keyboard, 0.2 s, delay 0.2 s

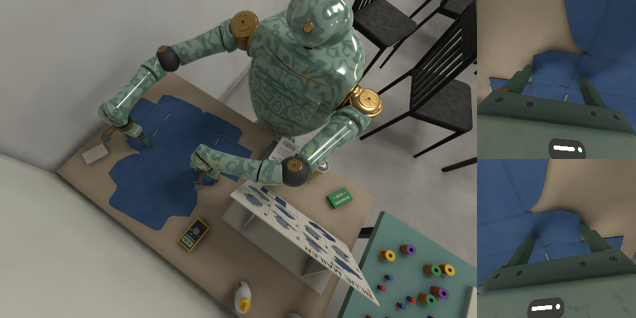R -386 876 412, 3 100 -2, -89 3 45, 90. L -76 877 257, -4 100 1, -89 -4 45, 91. Base. Camera 897, 6 93 35, 100 -7 0

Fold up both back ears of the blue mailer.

R> d7 r1 w10 e1 x1 L> d2 r1 w2 e2 x1
